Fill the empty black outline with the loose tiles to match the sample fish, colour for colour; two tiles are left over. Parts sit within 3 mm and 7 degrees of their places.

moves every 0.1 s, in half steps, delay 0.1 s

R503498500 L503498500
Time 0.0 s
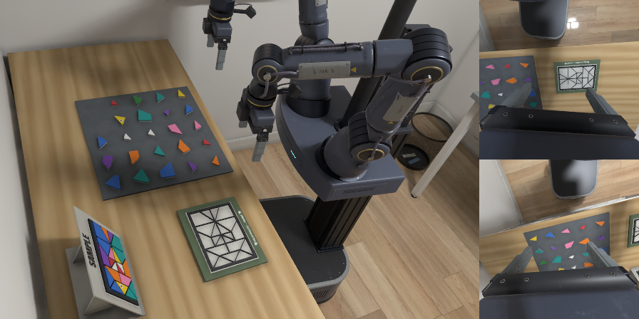C546 R508687535500600500526500403110e567607582 L533686445500600500526500403110e607606437

B504501506
B515503521
B527506538
R495502497 B535508549
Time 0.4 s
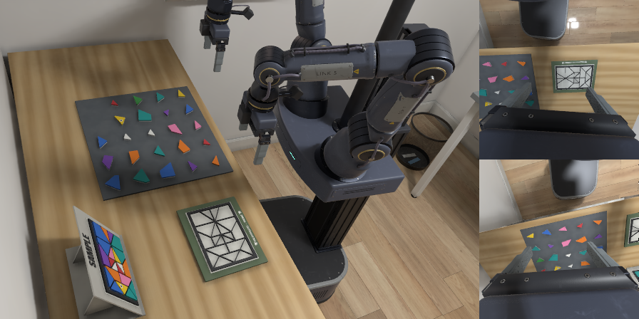C546 R504686528500600500530500405110e562607579 L533686440500600500530500405110e607606435

B536509550
B528507539
B515503522
L508496507
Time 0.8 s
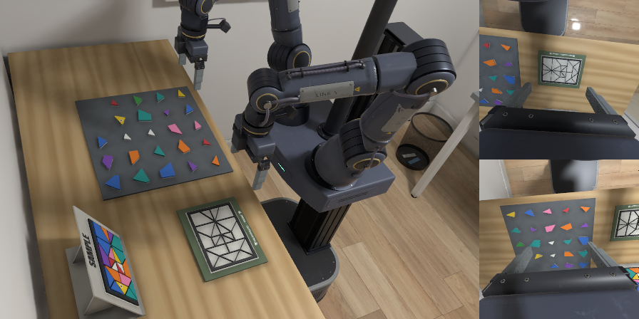C546 R490687505500600501542500409110e542607564 L530687421500600500542500409110e606606427

hold
hold
hold
hold
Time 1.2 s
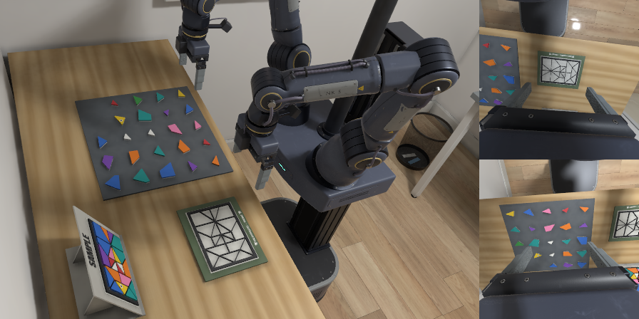C546 R491686506500600500543500410110e541607563 L531686422500600500542500409110e606606427

hold
hold
R502504506500496500460 L508498494
R501514512500490500460 L516500482
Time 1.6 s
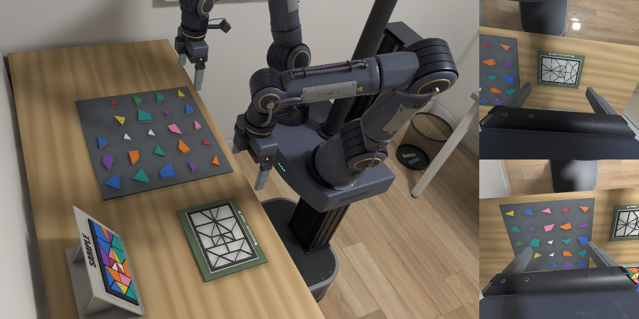C546 R491687506500600500543500410110e540607563 L531686422500600500542500409110e606606427

R504536525498480501460 L536500459
R505556539498468501500 L558498434
R507572551500456500460 L576498415
R506580559500450500460 L585500405
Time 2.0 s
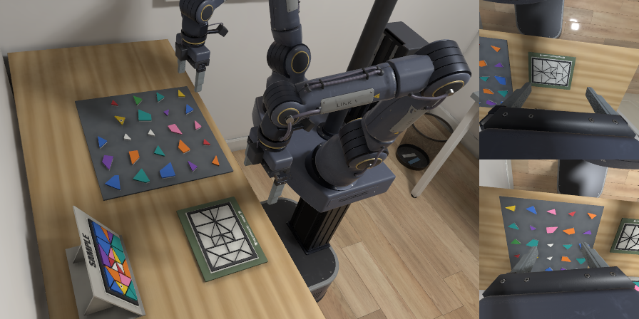C546 R491696512500600500559500420080e541607564 L540686411500600500542500409110e612606427

R505586562500448500466 L587498401
R505586562501448502500 L589498400
R507588563501446502500 L591498396
R507584561498448501500 L586500402
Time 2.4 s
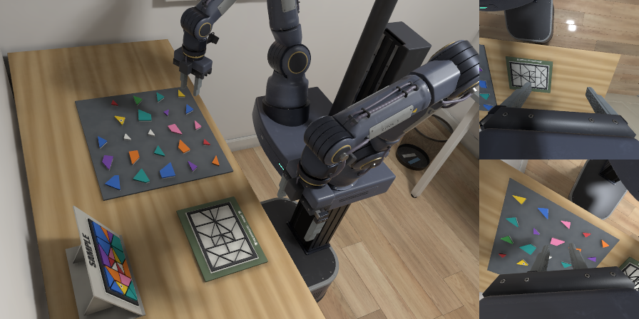C546 R492716526500600500586500449038e539608566 L559686388500600501542501409110e622606429

R507584561498448501500 L576498412
R506584559500448500500 L564498427
R504574553501454502500 L543500454
R506562546501462502500 L523500477
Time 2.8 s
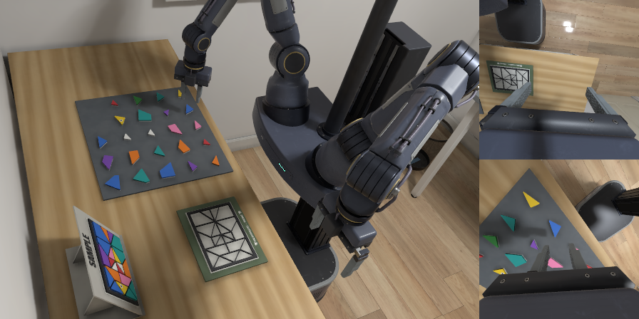C546 R493735539501600500599499486038e531612567 L575686370500600501542501409110e622606429

R505538532500476500500 L509498493
R504520518500488500500 L503498498
hold
hold
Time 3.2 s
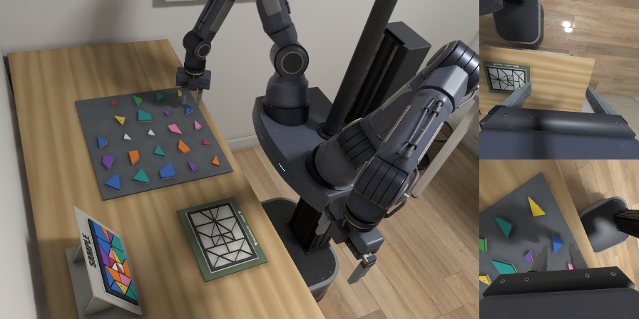C546 R494743544500600500600500502038e524616569 L576686368500600500542500409110e621606428

hold
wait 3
L502498503
hold
hold
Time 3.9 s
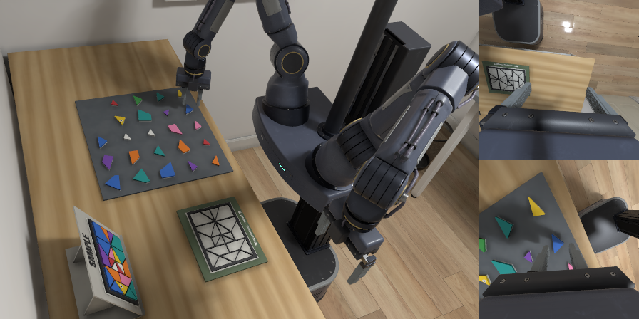C546 R494742544500600500600500502038e524616568 L576687368500600500542500409110e621606428

hold
hold
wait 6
R501508502500498500500
R501516502
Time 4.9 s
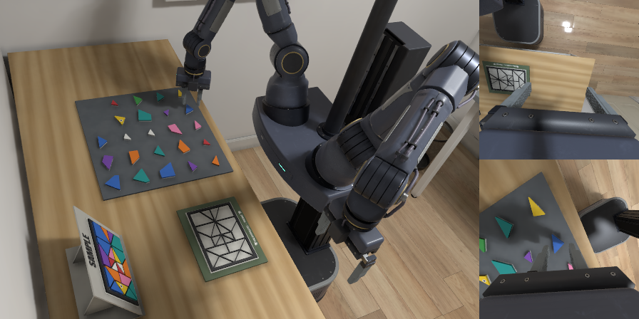C546 R494743544500600500600500502038e524616568 L576686368500600500542500409110e621606428

R501520502
R500520500
R500518500
R501514502
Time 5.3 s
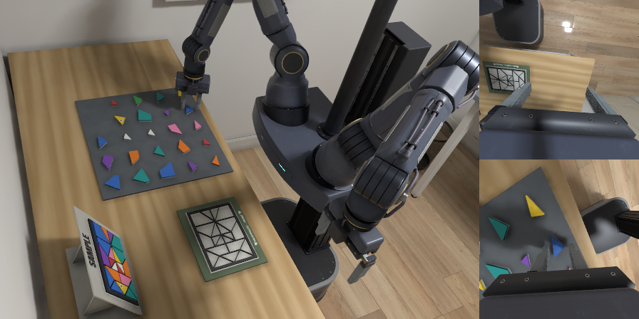C546 R494747544500600500600500503038e520618567 L576686368500600500542500409110e621606428

R501508502
R501504502
R501502502
hold
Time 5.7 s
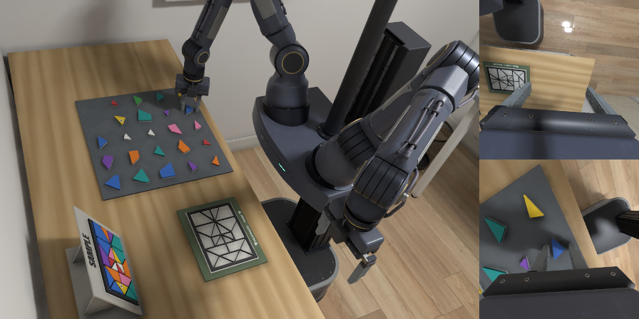C546 R494749544500600500600500503038e518619566 L576686368500600500542500409110e621606429

hold
R501498502500500500477
hold
hold
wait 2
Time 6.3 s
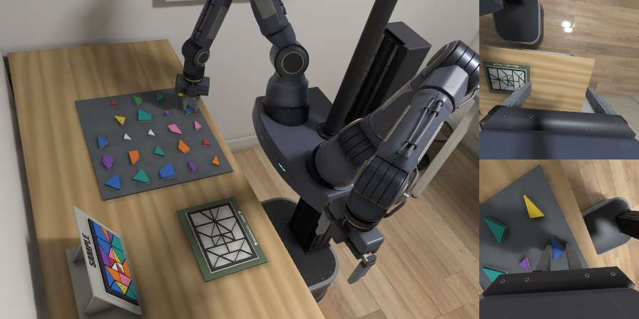C546 R494749544500600500600500503025e518619566 L576686368500600500542500409110e621606429

hold
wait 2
R503486500
R503472498
R504466486500498500500
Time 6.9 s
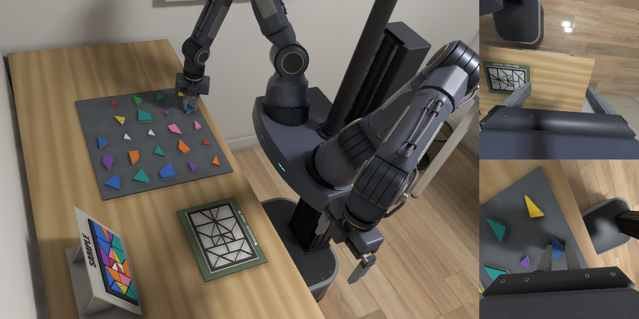C546 R494747544500600500600500503024e519619567 L576686368500600500542500409110e621606429

R508472468
R512478437500496500500
R516484411500492500500
R522490391500490500500
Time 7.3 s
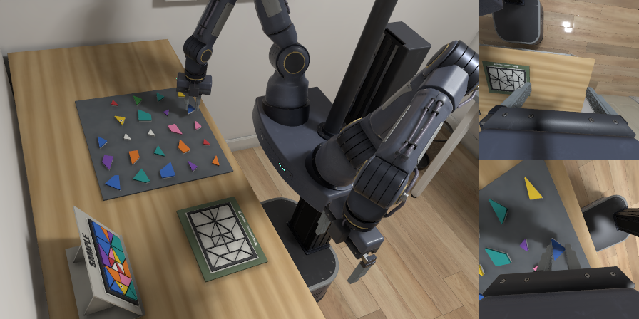C546 R495742534500600500600500506024e523616565 L576686368500600500542500409110e621606428

R524494382498492501500
R526498381498492501500
R526498381499490498500
R524498379499490498500
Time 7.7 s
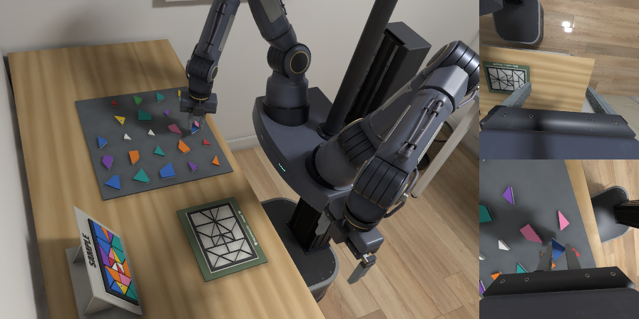C546 R500741508500600500599500513024e518616551 L576686368500600500542500409110e621606429

R524500382498492501500
R523500383498492501500
R523498383498490501500
R524498382499490498500
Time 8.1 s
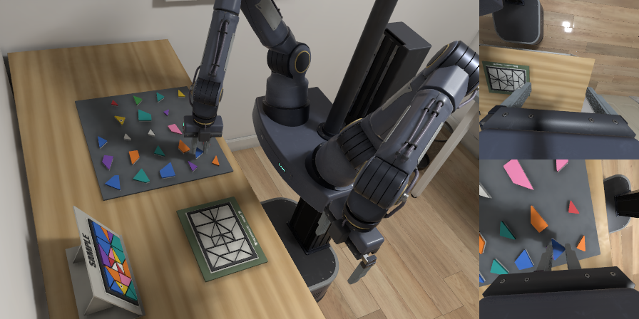C546 R505741482500600500598500519024e515621533 L576686368500600500542500409110e621606429

R524498385499492498500
R523500383498492501500
R523500383498490501500
R522500386498490501500
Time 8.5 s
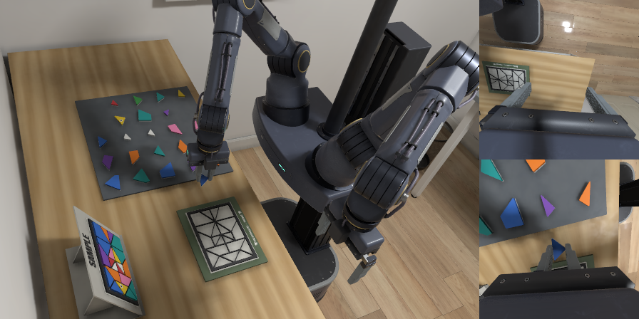C546 R510741455500600500597500526024e514628515 L576687368500600500542500409110e621606429

R524500385498492501500
R522502386498492501500
R521506381499490498500
R523510383499490498500
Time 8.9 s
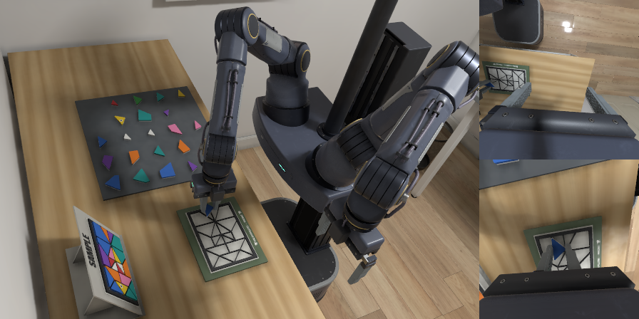C546 R515741429500600501595500533024e518638497 L576687368500600500542500409110e621606429

R522512386498492501500
R521512397497492502500
R517510415498494501500
R510508444498496501500
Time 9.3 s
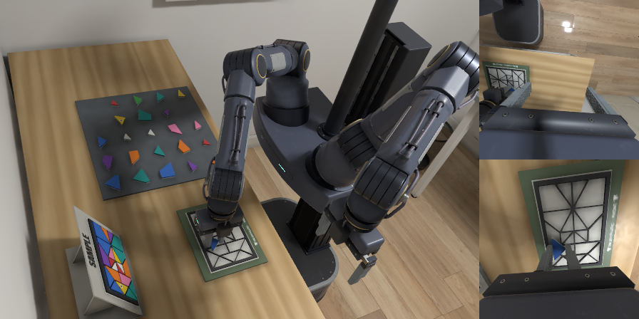C546 R519744405500600501592499539024e525655480 L576687368500600500542500409110e621606429

R505506473
R501500492
hold
hold
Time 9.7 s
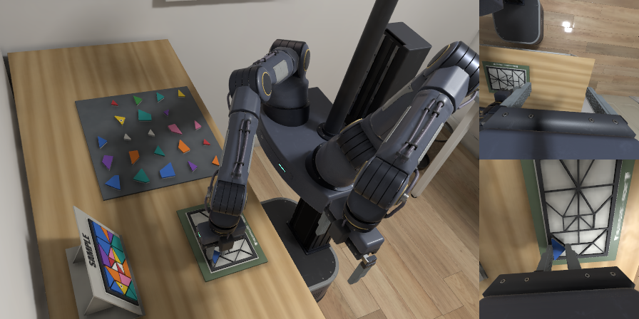C546 R520745399500600500592500540024e530664474 L576686368500600500542500409110e622606429

R500498503
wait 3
R500498503
hold
hold
R501498504
hold
hold
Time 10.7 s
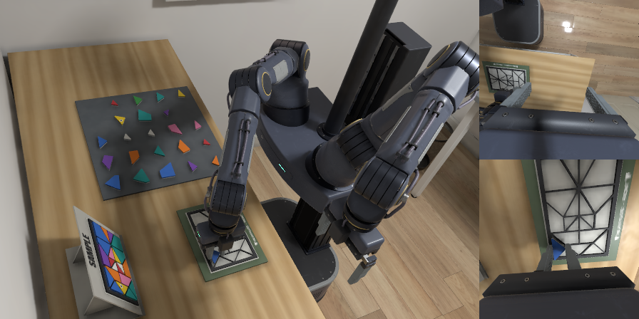C546 R520745399500600500592500540024e530664474 L576687368500600500542500409110e621606429

hold
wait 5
R500502503
R498506501
R498508501
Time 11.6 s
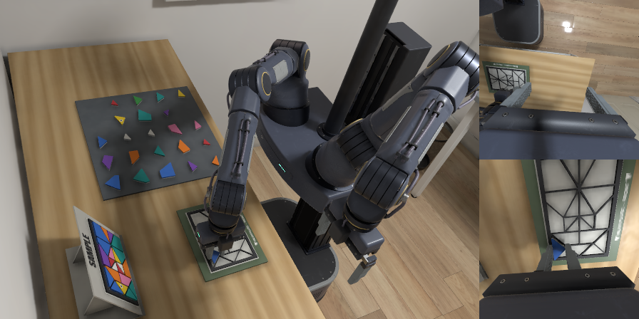C546 R520746399500600500592500540024e530664474 L576687368500600500542500409110e621606429

R501508502
R501506502
R500504503
R500504503
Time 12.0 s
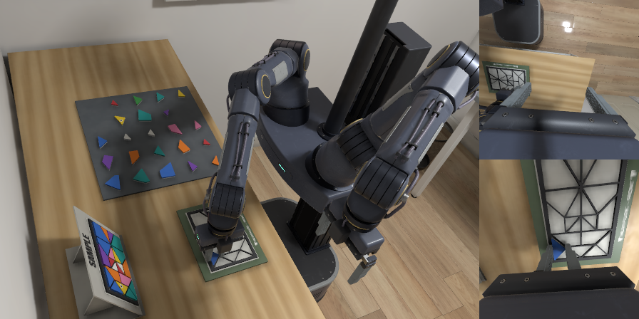C546 R520748399500600500592500540024e530665473 L576687368500600500542500409110e621606429

hold
hold
hold
R502498503500502500510
R502498503500502500506
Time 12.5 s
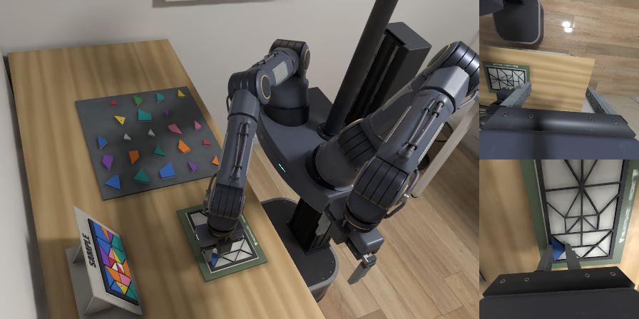C546 R519748399500600500592500540024e530666473 L576687368500600500542500409110e621606429

hold
hold
hold
hold
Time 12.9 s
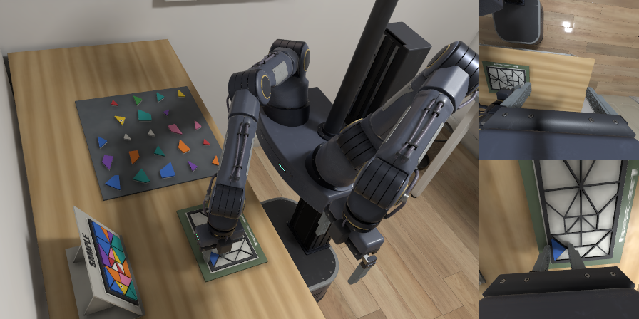C546 R520748399500600500592500539034e530666473 L576687368500600500542500409110e621606429

hold
hold
hold
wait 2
R500486503
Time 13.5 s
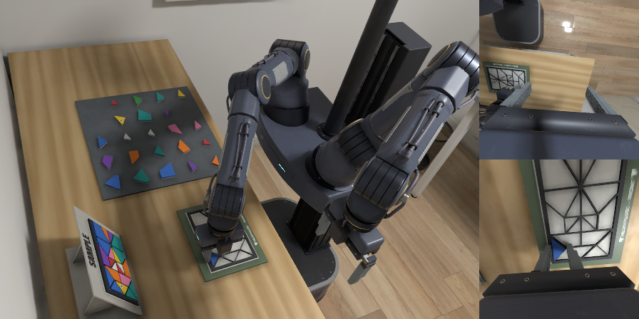C546 R520748399500600500592500539030e530666473 L576687368500600500542500409110e621606429

R499472506
R495470517500498500500
R485474532500498500509
R467478562500498500500e453448550
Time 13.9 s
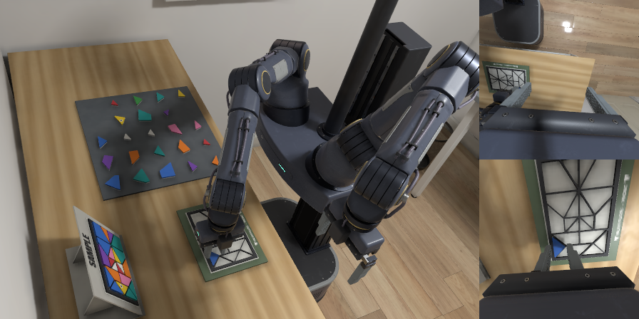C546 R519744400500600500592500540030e529662475 L576687368500600500542500409110e621606429

R452482591500496500500
R444488607499494498500
R442494617500494500500
R442498617500494500500
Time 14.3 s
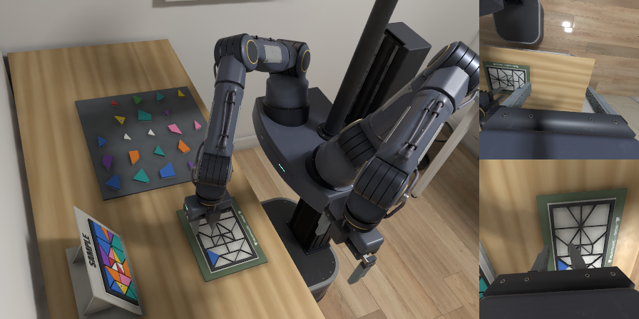C546 R509741418500600500591500542039e518649489 L576687368500600500542500409110e621606429

R441498615500494500500
R439500619502494499500
R440500618502494499500
R441502615500494500500
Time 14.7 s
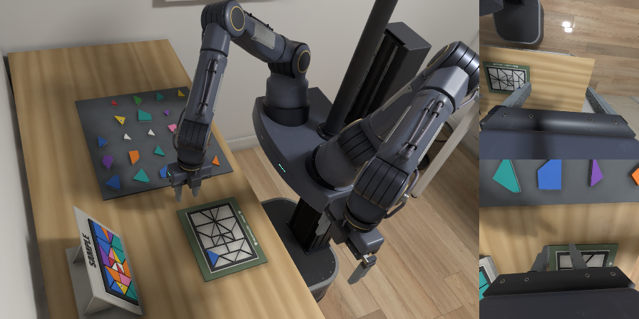C546 R496741444500600499589500546039e508639508 L576687368500600500542500409110e621606429

R439506617500494500500
R439510619501494502500
R442512614501494502500
R448512602502496499500
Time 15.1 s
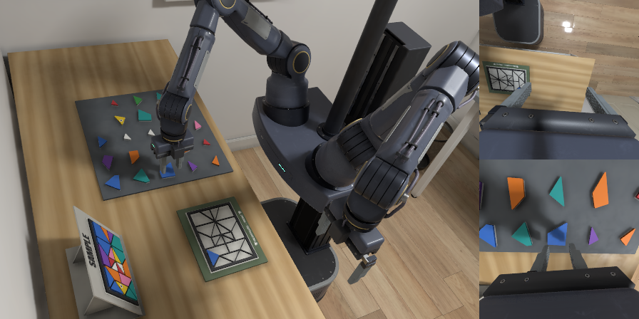C546 R483742469500600499586500550039e503634527 L576687368500600500542500409110e621606429

R456510586502496499500
R472506555
R486506531
R496502511
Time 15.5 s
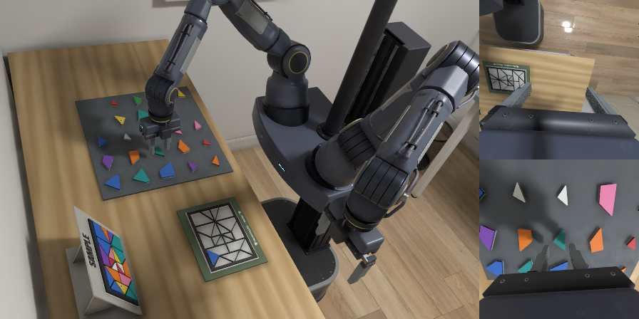C546 R473745487500600500585500553039e501634539 L576686368500600500542500409110e621606429

hold
hold
hold
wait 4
R503508500500498500500
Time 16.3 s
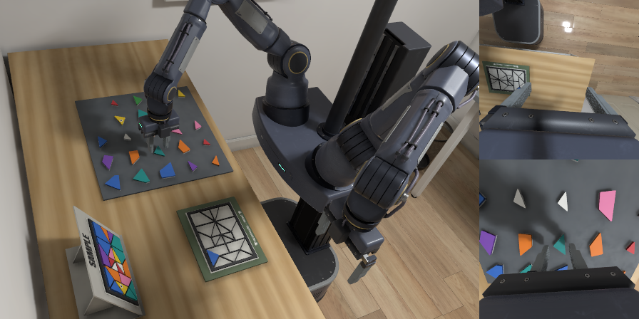C546 R473745488500600500585500553039e500634540 L576686368500600500542500409110e621606429

R503516500
R501516502
R500512503
R500508503
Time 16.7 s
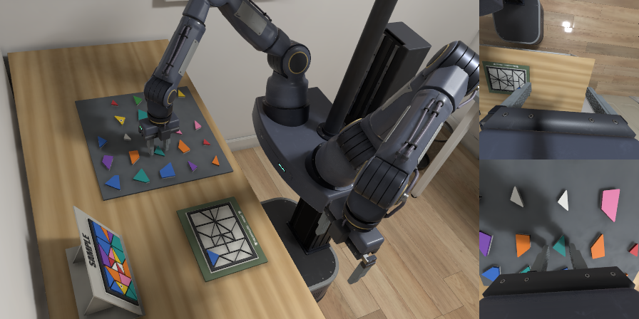C546 R473748488500600500584499554039e499636539 L576686368500600500542500409110e621606429

R501504502
hold
R501500502
R501500502498498501476
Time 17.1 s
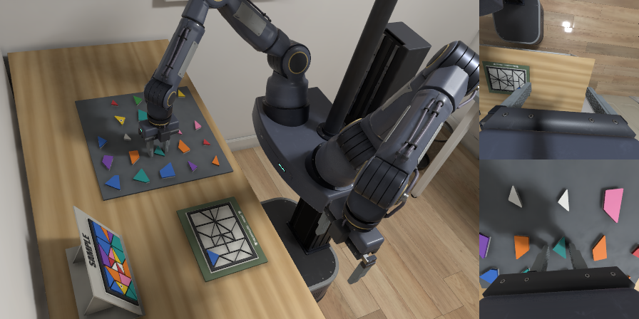C546 R473749488500600500584500554039e499636538 L576686368500600500542500409110e621606429

hold
R501498502500500500500
R501498502
hold
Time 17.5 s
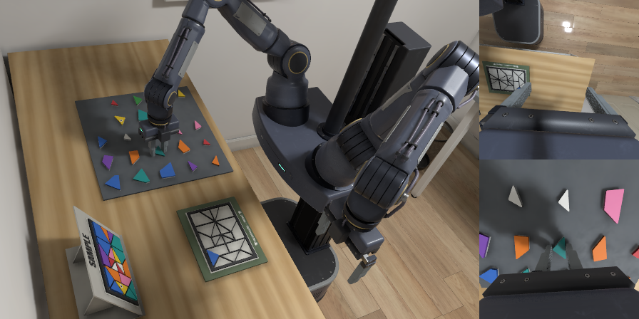C546 R473749488500600500584500554024e499636539 L576686368500600500542500409110e621606429

hold
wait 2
R501484502
R503470500
R511468491
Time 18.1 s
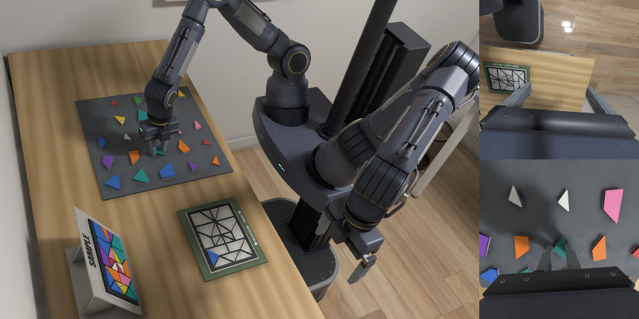C546 R473748488500600500584500554024e499636539 L576687368500600500542500409110e621606429

R523472477500502500500e508490497
R541476452500504500500e510492477 L501498502
R560482430500504500500e515490455
R573490418500504500500
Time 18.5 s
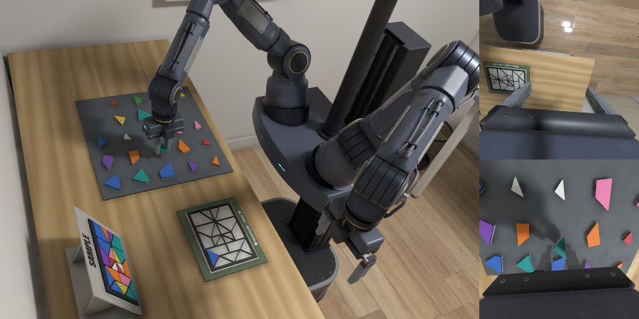C546 R478742483500600500585500553024e502633537 L576686368500600500542500409110e621606429

R579494413500504500500
R580498411499504498500
R578498411499506498500
R578498411
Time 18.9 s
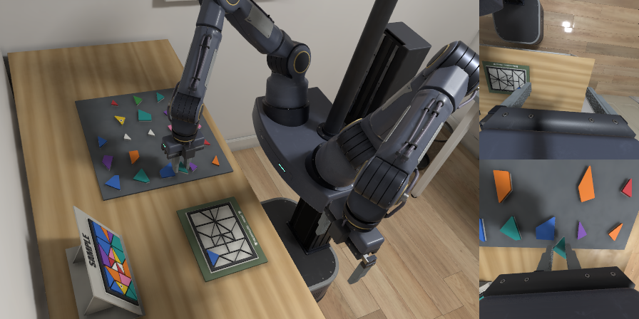C546 R494741463500600500586500550024e506632523 L576686368500600500542500409110e621606429

R579498413498504501500
R580500411498506501500
R578500411500506500500
R576504412499504498500
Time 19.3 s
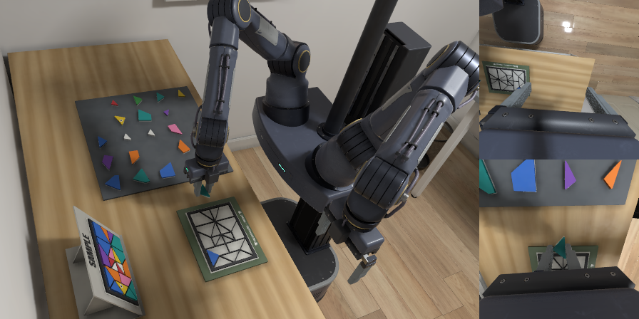C546 R511741443500600500589500546024e514635506 L576686368500600500542500409110e621606429

R577508414499504498500
R579510413498504501500
R577510414498506501500
R571512422
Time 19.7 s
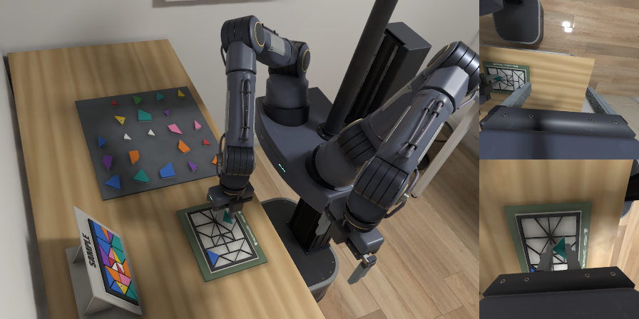C546 R528742423500600500590500544024e523641489 L576686368500600500542500409110e621606429

R556512436
R535508460497502500500
R519504482
hold
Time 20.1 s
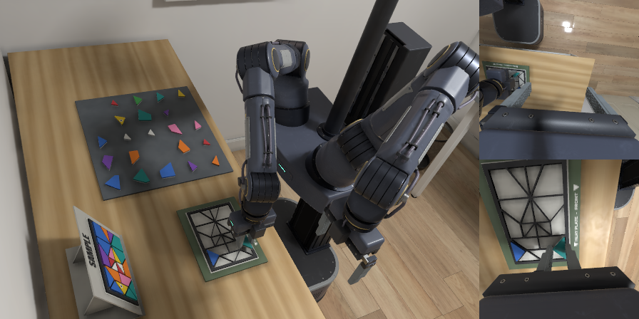C546 R540745409500600500591500541024e533650478 L576686368500600500542500409110e621606429

R503500500500500500500
hold
hold
hold
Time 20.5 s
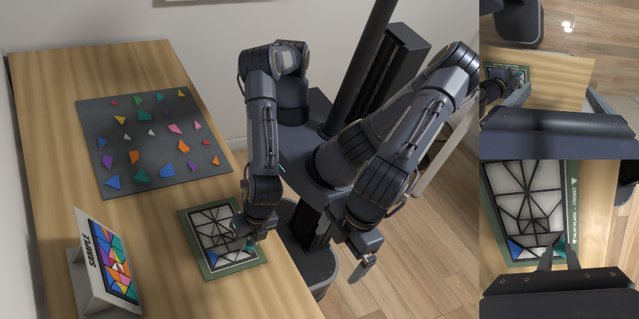C546 R541746408500600500591500541024e534650477 L576686368500600500542500409110e621606429

hold
R500496503
hold
R500498503
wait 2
R500502503
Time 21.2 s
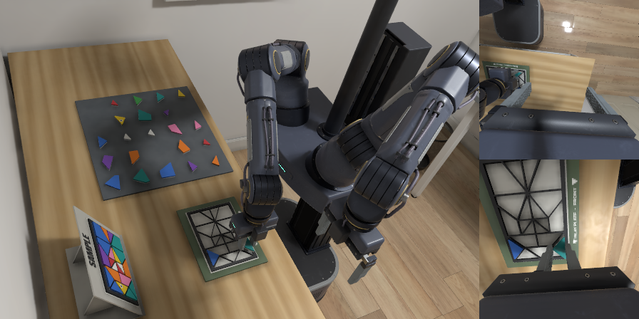C546 R541745408500600500591500541024e534650477 L576686368500600500542500409110e621606429

R500506503
R500508503
R501508502
R501506502
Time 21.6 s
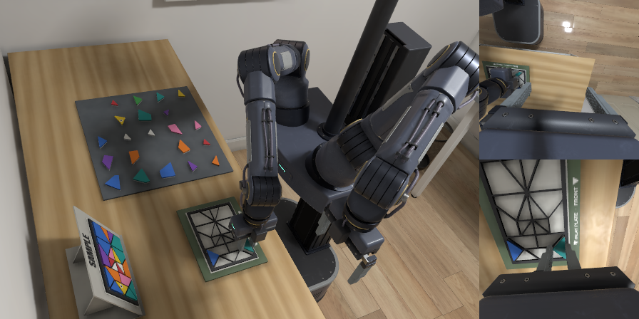C546 R541747408500600500591500541024e534651477 L576686368500600500542500409110e621606429

R501504502
R501502504
R501502504
hold
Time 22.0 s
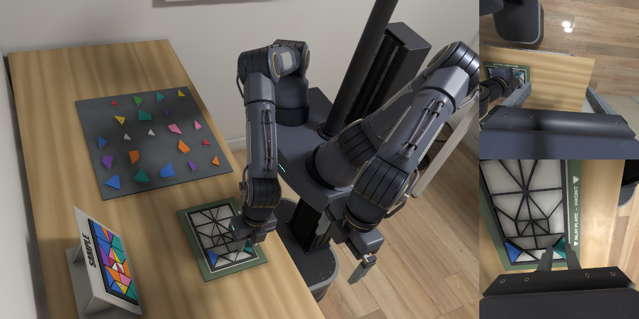C546 R541748408500600500591500541024e534652477 L576686368500600500542500409110e621606429

hold
hold
R501498502500500500510
R501498502500500500506
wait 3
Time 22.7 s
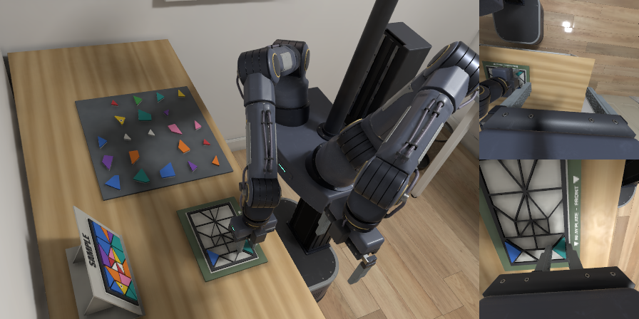C546 R541748408500600500591500541031e534652477 L576686368500600500542500409110e621606429

hold
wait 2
R500486503
R499472506
R498468517
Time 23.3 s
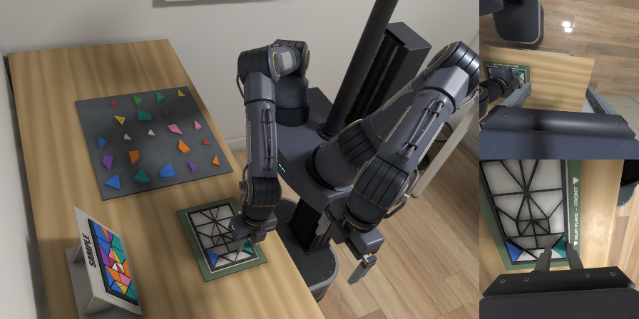C546 R540747408500600500591500541030e534651477 L576686368500600500542500409110e621606429

R490474533500502500504
R478480563500504500500
R469484590500506500500e460444559
R464488607500508500500e459444571
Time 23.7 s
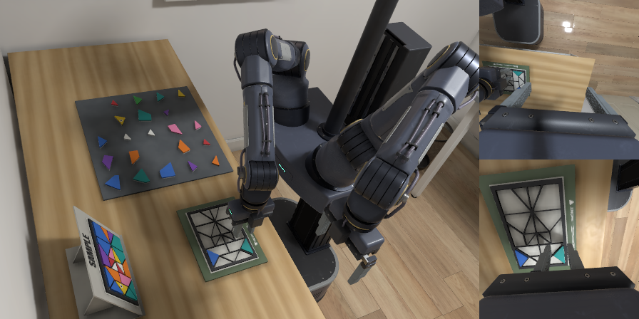C546 R537742418500600500592500539034e531643483 L576686368500600500542500409110e621606429

R463494615500508500500e464446574
R461498619500508500500
R462498616502508499500
R462500616502506499500
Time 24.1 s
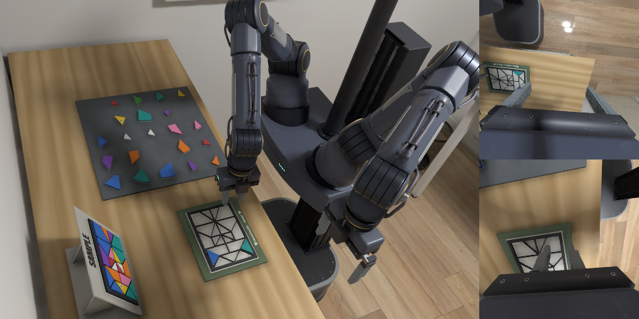C546 R529741443500600499594500533034e523631500 L576686368500600500542500409110e621606429

R461498619501506502500
R463498618501508502500
R462498616500508500500
R460500621502508499500
